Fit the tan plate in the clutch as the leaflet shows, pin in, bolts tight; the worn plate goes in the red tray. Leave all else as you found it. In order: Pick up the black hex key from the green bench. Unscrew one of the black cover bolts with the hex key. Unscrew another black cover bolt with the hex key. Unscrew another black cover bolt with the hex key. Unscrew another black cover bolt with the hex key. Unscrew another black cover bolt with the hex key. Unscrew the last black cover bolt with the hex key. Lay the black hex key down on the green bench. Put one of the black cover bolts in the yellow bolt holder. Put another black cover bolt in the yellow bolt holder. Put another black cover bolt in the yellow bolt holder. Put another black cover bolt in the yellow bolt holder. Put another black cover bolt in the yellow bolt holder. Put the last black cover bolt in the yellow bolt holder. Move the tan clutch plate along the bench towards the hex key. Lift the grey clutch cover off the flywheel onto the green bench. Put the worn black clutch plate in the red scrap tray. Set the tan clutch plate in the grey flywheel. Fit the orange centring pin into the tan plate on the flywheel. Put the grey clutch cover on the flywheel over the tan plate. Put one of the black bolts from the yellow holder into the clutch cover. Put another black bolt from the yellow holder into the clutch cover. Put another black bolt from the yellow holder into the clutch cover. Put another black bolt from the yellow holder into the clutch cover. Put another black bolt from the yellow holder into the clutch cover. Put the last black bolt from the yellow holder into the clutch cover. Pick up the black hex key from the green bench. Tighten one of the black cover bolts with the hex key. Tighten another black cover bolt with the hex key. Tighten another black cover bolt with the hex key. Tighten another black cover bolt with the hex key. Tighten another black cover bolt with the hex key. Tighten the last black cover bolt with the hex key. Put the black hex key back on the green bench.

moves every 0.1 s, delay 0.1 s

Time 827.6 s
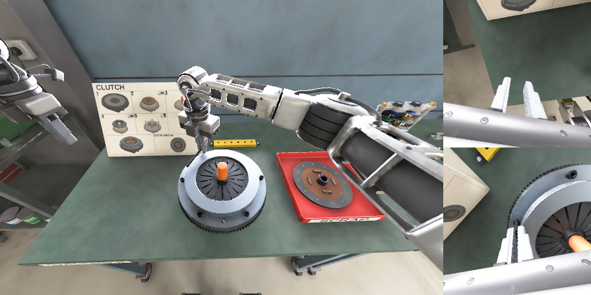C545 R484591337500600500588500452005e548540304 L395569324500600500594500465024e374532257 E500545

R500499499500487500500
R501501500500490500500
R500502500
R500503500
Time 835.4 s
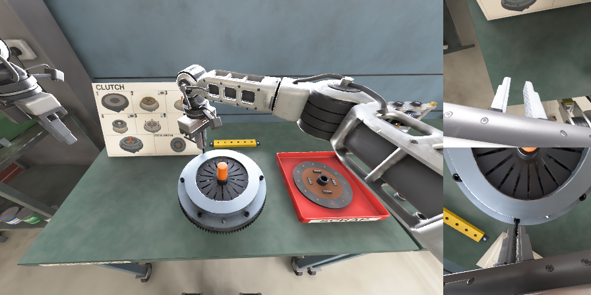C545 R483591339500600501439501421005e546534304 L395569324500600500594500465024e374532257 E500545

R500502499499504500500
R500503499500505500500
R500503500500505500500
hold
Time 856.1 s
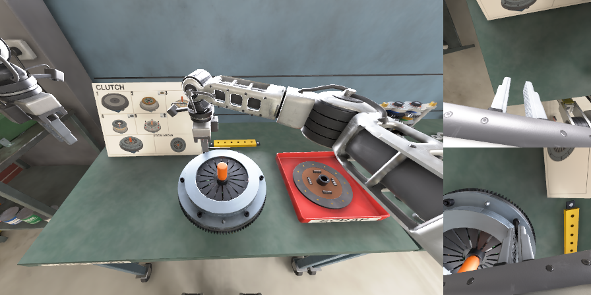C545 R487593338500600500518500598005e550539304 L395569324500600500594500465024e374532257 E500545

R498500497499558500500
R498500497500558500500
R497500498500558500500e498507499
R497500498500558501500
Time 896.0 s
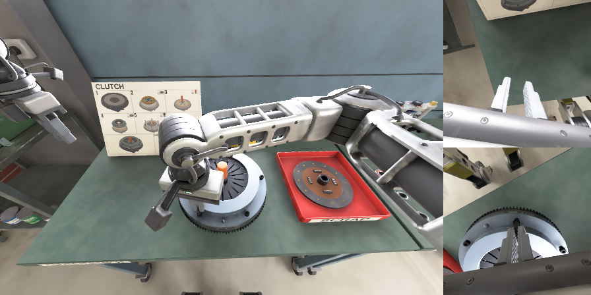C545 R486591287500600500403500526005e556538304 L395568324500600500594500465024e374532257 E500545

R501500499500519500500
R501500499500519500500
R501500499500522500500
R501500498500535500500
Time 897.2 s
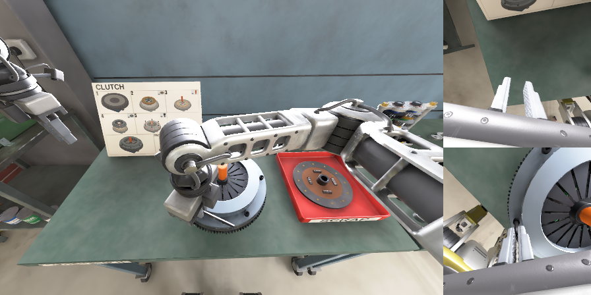C545 R487592284500600499561500579005e556544303 L395569324500600500594500465024e374532257 E500545

R496500499500558500500
R496500499500558500500e497499500
R496500500500558501500e498493501
R496500501500558500500e496498500
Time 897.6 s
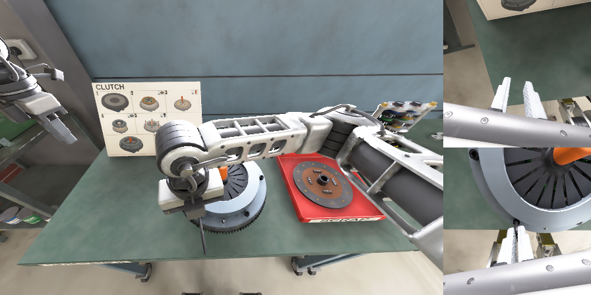C545 R486592283500600500600500504005e554545303 L395569324500600500594500465024e374532257 E500545

R496500502500553500500
R498496501500531500500
R499492501500505501500
R501494500501475501500
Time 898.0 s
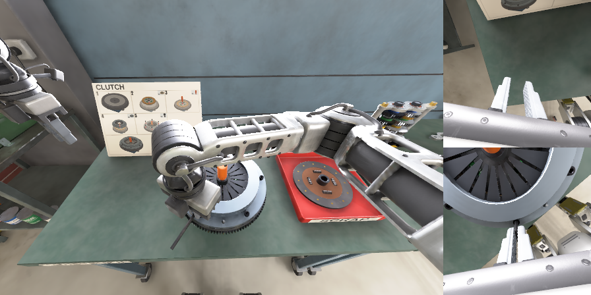C545 R485591284500600499585500447005e553545303 L395569324500600500594500465024e374532257 E500545

R503498499501452500500
R504500499500443500500
R504500500500442500500
R504501501500442500500
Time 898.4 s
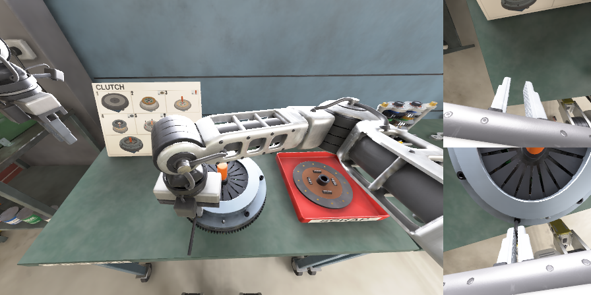C545 R485590284500600500600500503005e554543304 L395569324500600500594500465024e374532257 E500545

R503501501500442500500
R503500502500442500500
R503500502500442500500
R502500503500442500500
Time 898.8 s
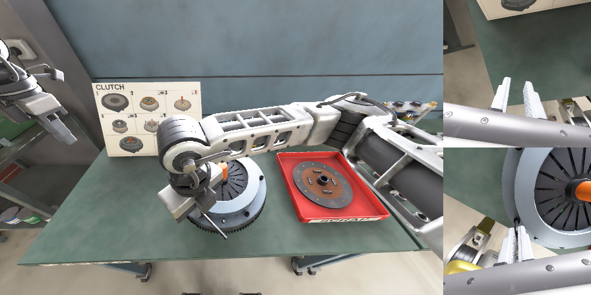C545 R487590284500600500553500585005e556540304 L395569324500600500594500465024e374532257 E500545

R501500503500441500500
R500500504500441500500
R499501504500442500500
R498501503500442500500
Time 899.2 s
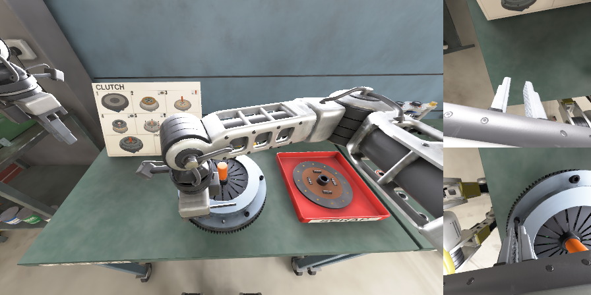C545 R487590286500600500467500595005e557538304 L395569324500600500594500465024e374532257 E500545

R498500503500441500500
R497500502500441500500
R497500502500442500500
R497500501500442500500
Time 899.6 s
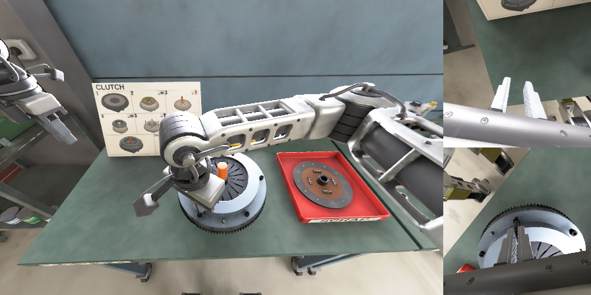C545 R486590287500600500406500535005e556536304 L395569324500600500594500465024e374532257 E500545

R497500500500441500500
R497500499500441500500
R496500499500442500500
R497501498500442500500
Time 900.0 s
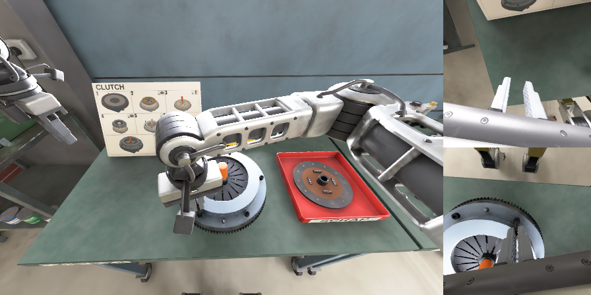C545 R485590287500600500409500459005e555535304 L395569324500600500594500465024e374532257 E500545

R498501497500441500500
R498500497500441500500
R499500497500446500500
R500500498500466500500
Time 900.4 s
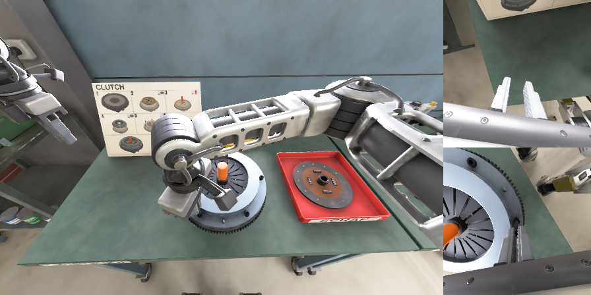C545 R484591286500600500484500401005e553534304 L395569324500600500594500465024e374532257 E500545

hold
hold
R499500500500500500500
hold
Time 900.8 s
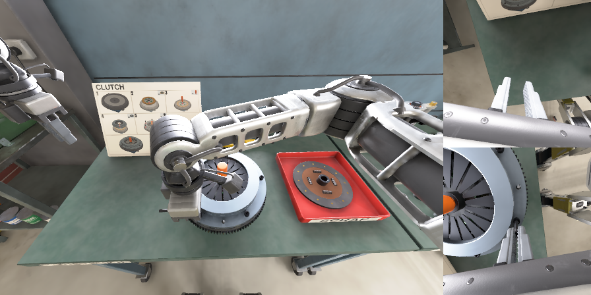C545 R484591285500600500503500400005e553534304 L395569324500600500594500465024e374532257 E500545

R500500500
R500501500500502500500
R500503500500504500500
R500503501500505500500
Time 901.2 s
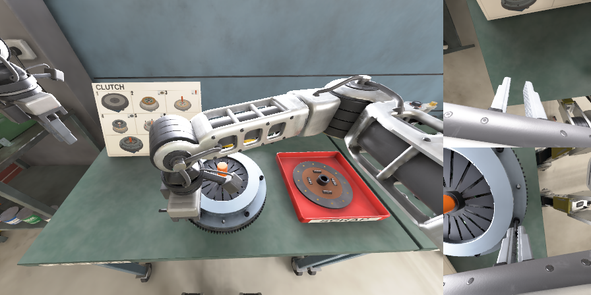C545 R484591285500600500503500400005e553534304 L395569324500600500594500465024e374532257 E500545

R500502501500509501500
R501502502500528501500
R501501503500547500500
R502501503500556500500
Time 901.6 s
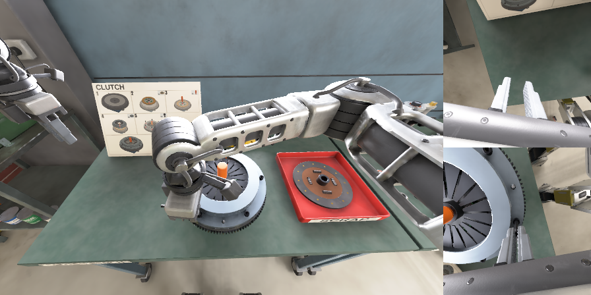C545 R484592286499600500480500402005e554535304 L395569324500600500594500465024e374532257 E500545

R502500503500557500500
R503500502500558500500
R503500502500558500500
R503500501500558500500e502508499
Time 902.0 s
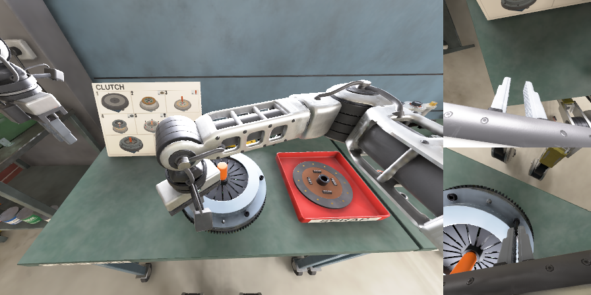C545 R485592287500600500408500461005e555536304 L395569324500600500594500465024e374532257 E500545

R503500500500558500500
R503500499500557500500
R503500498500558500500
R502500498500558500500
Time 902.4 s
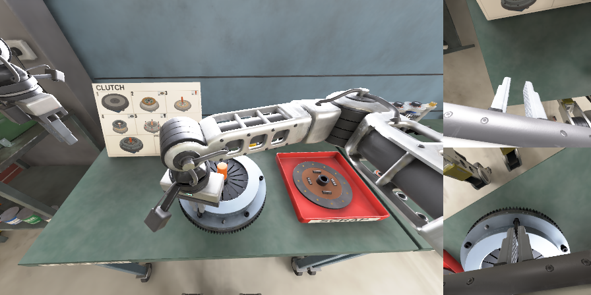C545 R487592287500600501411500545005e556540304 L395569324500600500594500465024e374532257 E500545

R502500497500558500500
R501500497500558501500
R500500496500558501500
R499500496500558500500
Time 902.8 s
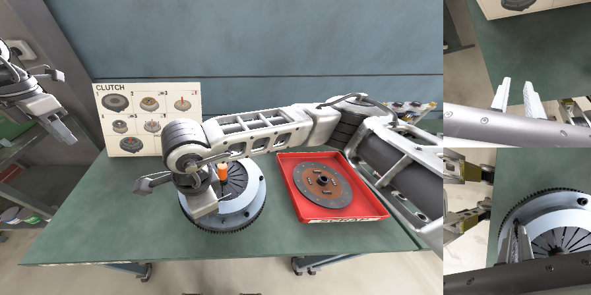C545 R488592286500600500477500597005e557542304 L395569324500600500594500465024e374532257 E500545

R499500496499558500500
R498500497499558501500
R497500497500558501500
R496500498500558500500
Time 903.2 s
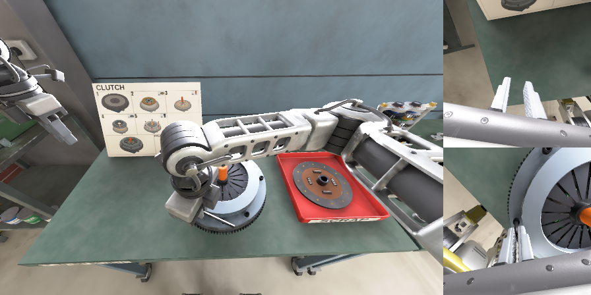C545 R487592284500600500560500580005e556545303 L395569324500600500594500465024e374532257 E500545

R496500499500558500500
R496500499500558500500
R496500500500558500500e495500500
R496500501500557500500e498493502
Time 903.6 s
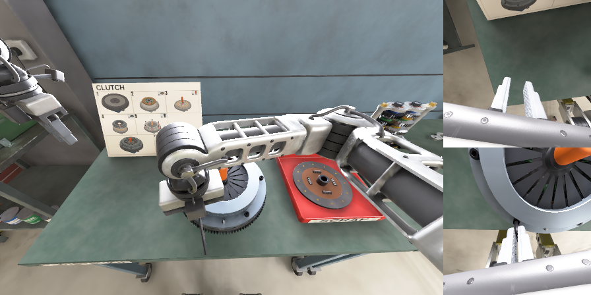C545 R486592283500600500600500504005e554546303 L395569324500600500594500465024e374532257 E500545

R496500502500553500500
R497498501501533500500
R499496501501510501500
R500494500500499501500
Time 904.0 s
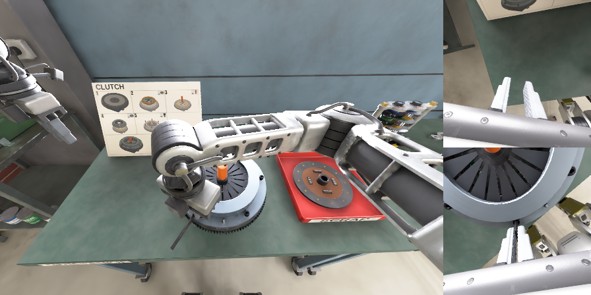C545 R485592284501600500585499447005e553545303 L395569324500600500594500465024e374532257 E500545

R500495500500489500500
R502497499500467500500
R503500499500449500500
R504501499500443500500
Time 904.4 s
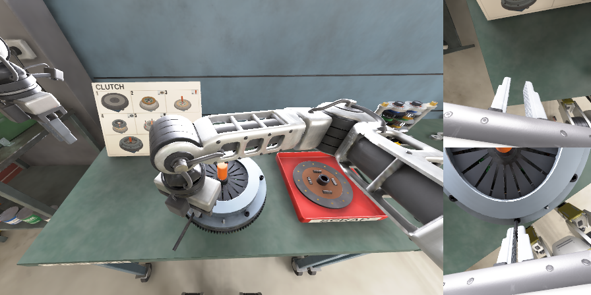C545 R485590284500600500597500477005e554543304 L395569324500600500594500465024e374532257 E500545

R504500500500442500500
R504500501500442500500
R503500502500442500500
R503500502500441500500
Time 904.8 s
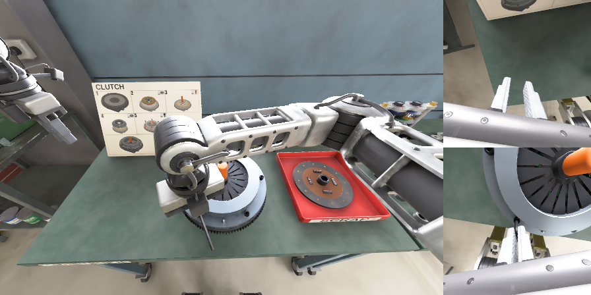C545 R487590284500600500580500560005e556540304 L395569324500600500594500465024e374532257 E500545

R502500503500441500500
R501501503500442500500
R501501504500442500500
R500500504500442500500
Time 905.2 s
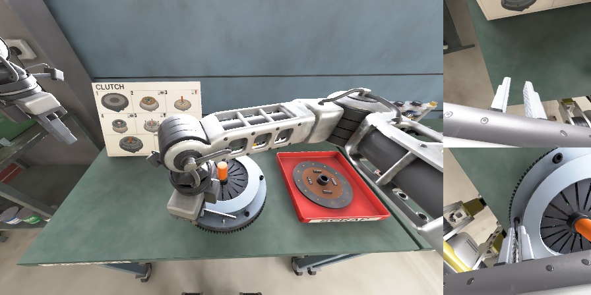C545 R487590285500600500515500599005e556539304 L395569324500600500594500465024e374532257 E500545

R499500504500442500500
R498500503500441500500
R498500502500441500500
R497500502500441500500
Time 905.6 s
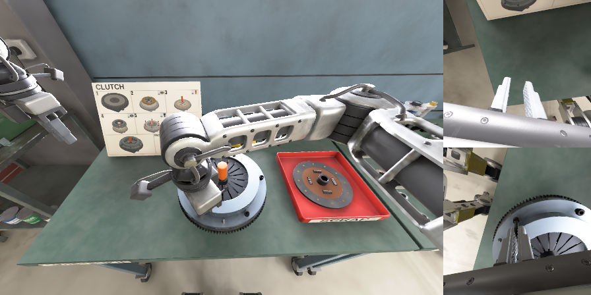C545 R487590286500600500425500566005e556537304 L395569324500600500594500465024e374532257 E500545

R497500502500442500500
R497500501500442500500
R497501500500441500500
R496501499500441500500
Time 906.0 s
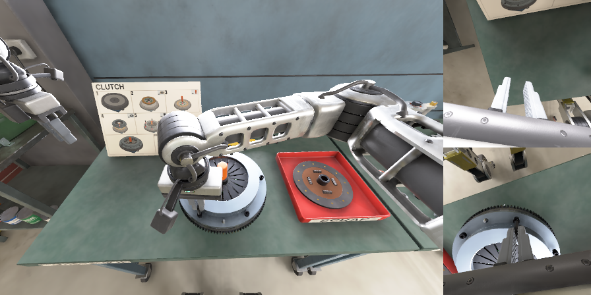C545 R486590287500600500400500495005e556536304 L395569324500600500594500465024e374532257 E500545

R496500498500442500500
R497500497500442500500
R498500497500441500500
R499500497500441500500
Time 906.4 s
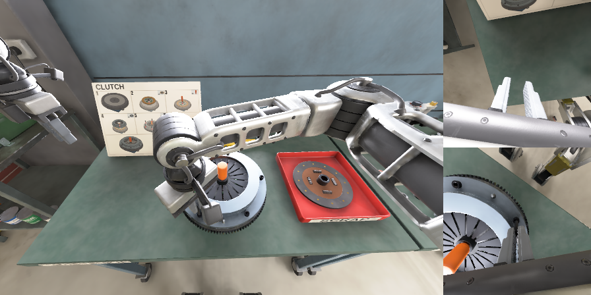C545 R484591286500600500450500414005e554534304 L395569324500600500594500465024e374532257 E500545

R499500498500451500500
R500500499500474500500
R500500499500492500500
hold
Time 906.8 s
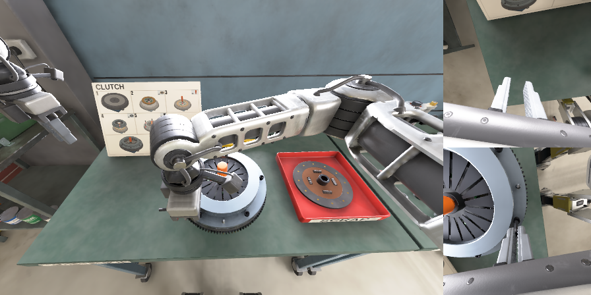C545 R484590285500600500504500400005e553534304 L395569324500600500594500465024e374532257 E500545

hold
R500501500500501500500
R500502500500503500500
R500503501500504500500
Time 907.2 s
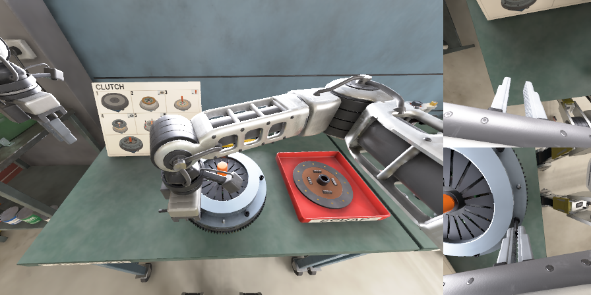C545 R484591285500600500503500400005e553534304 L395569324500600500594500465024e374532257 E500545

R500503501500505500500
R500502501500514500500
R501501502500534500500
R501501503500551500500
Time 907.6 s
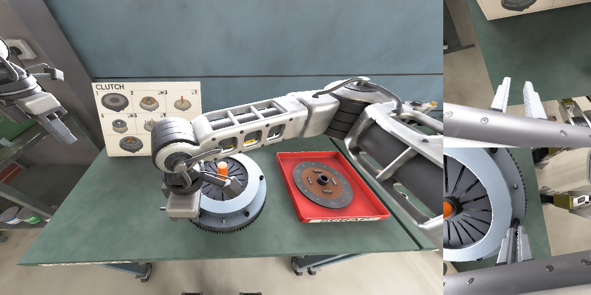C545 R484592286500600500485500401005e554535304 L395569324500600500594500465024e374532257 E500545

R502501503500557500500
R502501503500558500500
R503501502500558500500
R503501501500558500500
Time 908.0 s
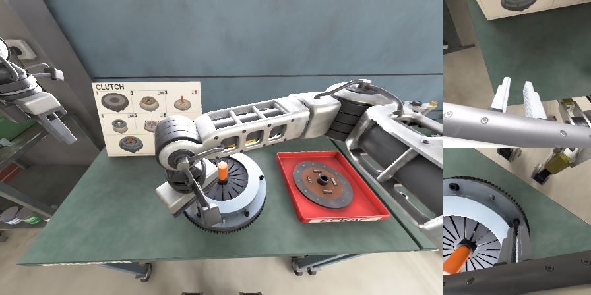C545 R485592287500600500415500447005e555536304 L395569324500600500594500465024e374532257 E500545

R503500500500558500500
R503500500500558500500e501507499
R503500499500558500500
R503500498500558500500
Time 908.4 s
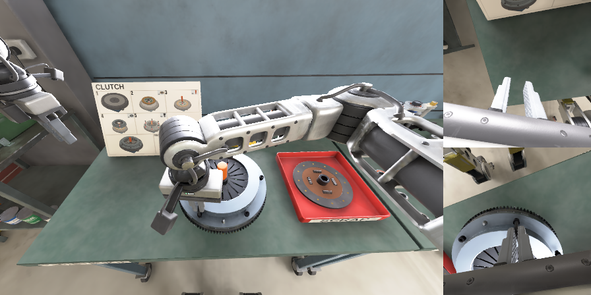C545 R486592287500600500405500531005e556538304 L395569324500600500594500465024e374532257 E500545

R502500497500558500500
R502500497500558500500
R501500497500558500500
R500500496499558500500
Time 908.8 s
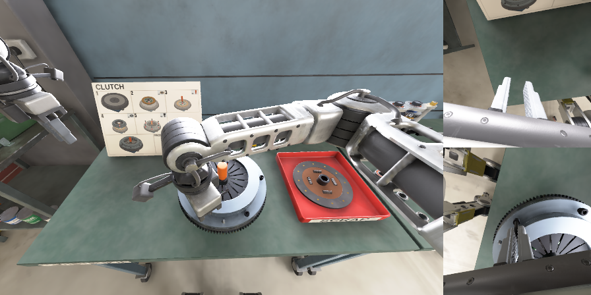C545 R487592286500600500453500588005e557540304 L395569324500600500594500465024e374532257 E500545

R499500496500558500500
R498500496500558500500
R498500497500558501500
R497500497500558501500
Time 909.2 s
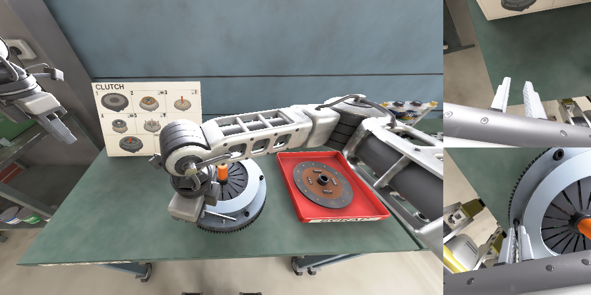C545 R487592284501600500548500588005e556542304 L395569324500600500594500465024e374532257 E500545

R496500498500558500500
R496500499500558500500e496511498
R496500500500558501500
R496500501500558501500e498505499
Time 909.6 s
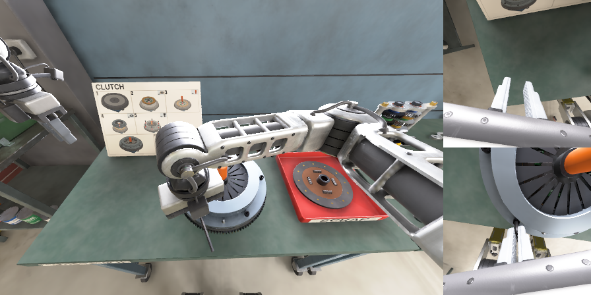C545 R486592283500600500598500520005e554547303 L395569324500600500594500465024e374532257 E500545

R496500501500558500500e496493501
R496499502500549500500e497494501
R498497501500525500500e499495501
R499495501
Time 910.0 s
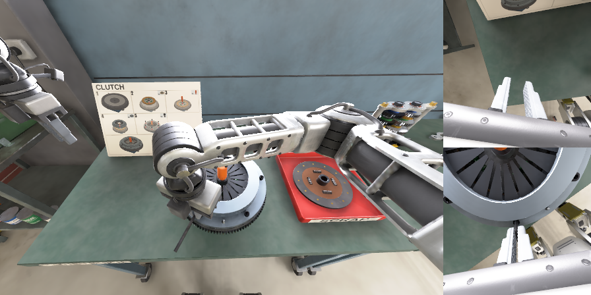C545 R485592284500600499585499447005e553545303 L395569324500600500594500465024e374532257 E500545

R500494500501498501500
R501496499500482500500
R503498499500460500500
R503500499500446500500
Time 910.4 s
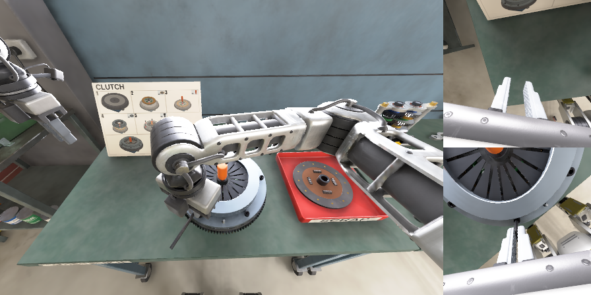C545 R485590284500600500593500463005e554543304 L395569324500600500594500465024e374532257 E500545

R504501500500442500500
R504501501500442500500
R504500501500442500500
R503500501500442500500
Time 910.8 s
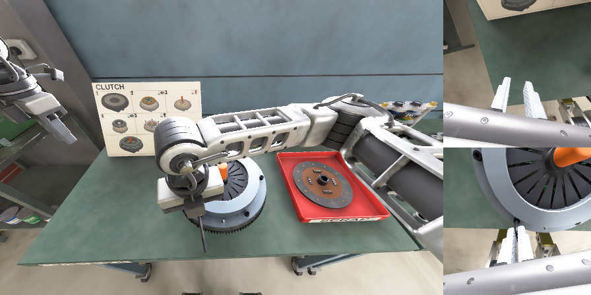C545 R486590284500600500588500547005e555540304 L395569324500600500594500465024e374532257 E500545

R502500502500442500500
R502500503500441500500
R501500504500441500500
R501500504500442500500
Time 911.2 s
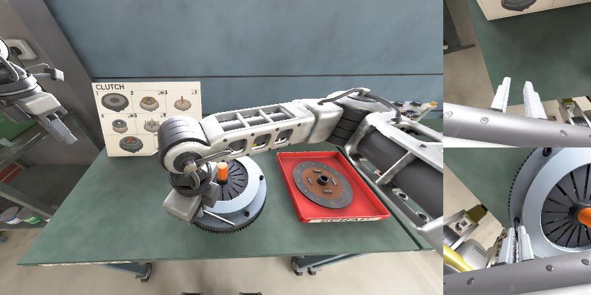C545 R487590284500600500530500595005e556539304 L395569324500600500594500465024e374532257 E500545

R500501504500442500500
R499501503500442500500
R498500503500442500500
R497500503500441500500
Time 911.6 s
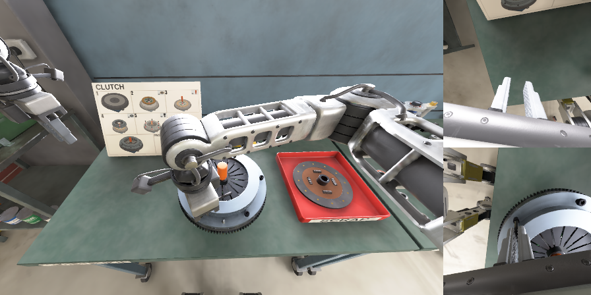C545 R487591286500600500437500578005e557537304 L395569324500600500594500465024e374532257 E500545

R497500502500441500500
R497500501500441500500
R496500500500442500500
R496500499500442500500
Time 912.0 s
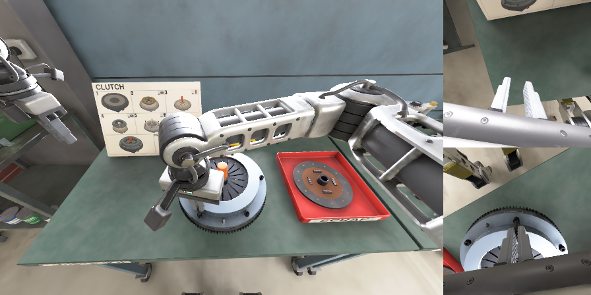C545 R486591287500600501400500500005e555535304 L395569324500600500594500465024e374532257 E500545

R497500499500441500500
R497500499500441500500
R497500498500442500500
R498501497500442500500
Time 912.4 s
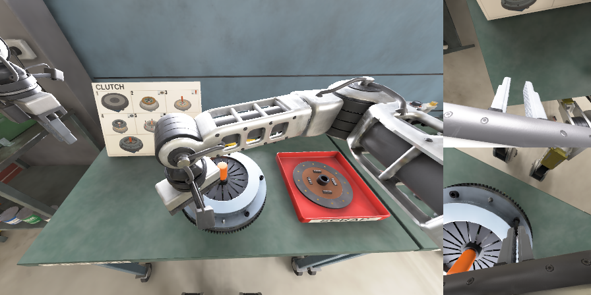C545 R485591287500600500429500430005e554534304 L395569324500600500594500465024e374532257 E500545

R499501496500442500500
R500500497500457500500
R500500499500480500500
hold
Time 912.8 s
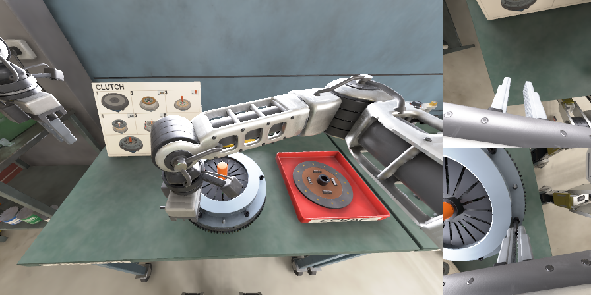C545 R484591285500600500502500400005e553534304 L395569324500600500594500465024e374532257 E500545

hold
hold
R500501500500502500500
R500503500500504500500
